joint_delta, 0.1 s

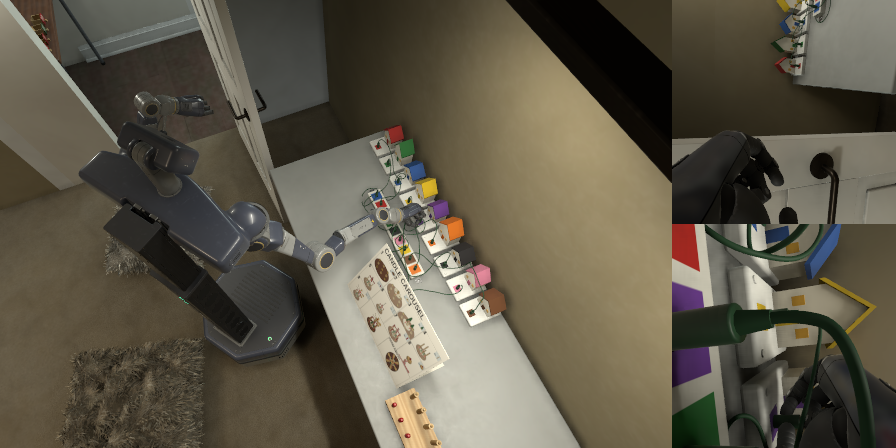R joints 48 40 -48 40 -30 -21 21, 609 -568 28, 13 -67 -73, 98 -3 20, 0, tips 15 37 105, 18 58 110, 7 45 63, -10 43 56, -22 41 51. L joints 72 43 -35 125 66 -100 -61, 420 330 353, 55 32 -77, -50 87 0, 12, tips 17 -28 107, 17 -66 108, 6 -43 75, -10 -40 66, -21 -39 59. Torso joints 617. Base. Camera -221 -742 1607, 36 26 -89, 54 -84 -3

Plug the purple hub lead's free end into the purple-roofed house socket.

R501497498504504496497500t503498500i500501496m500499509r500496506l501498507 L500501501500501499501499t500500500i500500500m500499501r500500500l500500500 B500500500
